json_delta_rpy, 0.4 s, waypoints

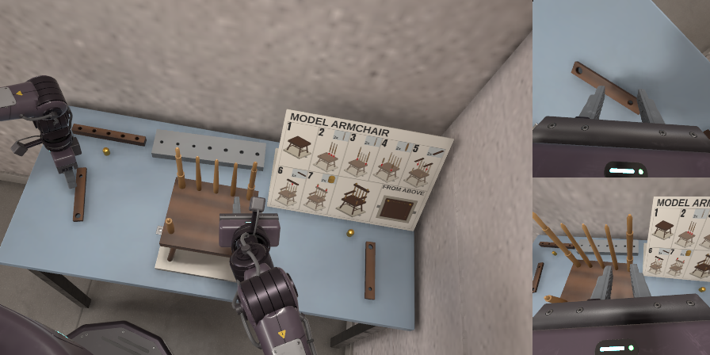R 504 -217 315, 73 35 -59, 43 -90 0, 26. L 481 267 52, -26 -10 -96, 58 78 -23, 49. Base. Camera 147 -315 1191, 44 9 -89, 39 -91 10

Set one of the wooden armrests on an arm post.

{"right": {"position": {"x": -0.1, "y": 0.1, "z": 0.0}}, "left": {"position": {"x": -8.8, "y": -6.7, "z": 4.6}, "rotation": {"roll": 6.6, "pitch": 8.7, "yaw": 23.8}}, "base": {"forward": 0.1, "left": 0.0, "turn_left": 0.0}}
